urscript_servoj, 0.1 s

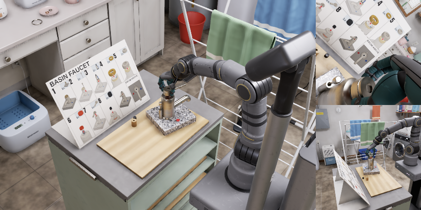R joints 82 -5 72 115 6 29 -9, 489 -58 178, 0 -7 -100, 99 -11 1, 34, tips 13 13 104, 21 59 105, 6 60 105. Torso joints 536. Base. Camera -319 912 1212, 50 -56 -66, -75 -66 0
servoj([1.4320, -0.0822, 1.2482, 2.0084, 0.1115, 0.5040, -0.1534])
rq_move(148)
set_thumb([0.013, 0.013, 0.104])
set_index([0.021, 0.059, 0.105])
set_middle([0.006, 0.060, 0.105])
set_torso([0.536])
set_base([0.000, 0.000, 0.0000])

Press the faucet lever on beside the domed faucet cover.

servoj([1.4106, -0.1031, 1.2130, 1.9887, 0.1547, 0.5416, -0.1877])
rq_move(144)
set_thumb([0.013, 0.012, 0.104])
set_index([0.021, 0.060, 0.105])
set_middle([0.006, 0.061, 0.105])
set_base([0.000, 0.000, -0.0001])
